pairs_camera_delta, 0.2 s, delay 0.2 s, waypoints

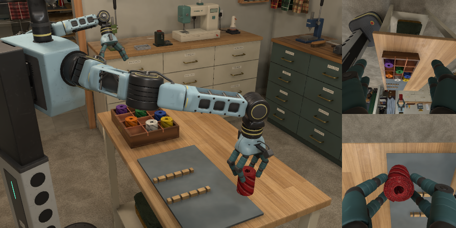R 231 178 1014, 0 90 44, -91 19 -38, 39, tips 19 -27 131, 19 28 131, -19 28 131, -19 -26 131. L -297 -281 1726, 25 97 1, 86 -22 45, 112, tips 19 66 131, 19 -66 131, -19 -66 131, -19 66 131. Base. Camera 748, 0 -90 -44

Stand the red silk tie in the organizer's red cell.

R: position x=-60 y=-79 z=+95 rotation rx=+0.1 ry=+0.3 rz=+0.0 grip=-15 thumb thumb_x=+0 thumb_y=+11 thumb_z=-3 index index_x=+0 index_y=-17 index_z=-5 middle middle_x=+0 middle_y=-17 middle_z=-5 ring ring_x=+0 ring_y=+16 ring_z=-5 | L: position x=+0 y=+0 z=+0 rotation rx=+0.1 ry=+0.5 rz=+0.0 | base forward=+0 left=+0 turn_left=+0.0
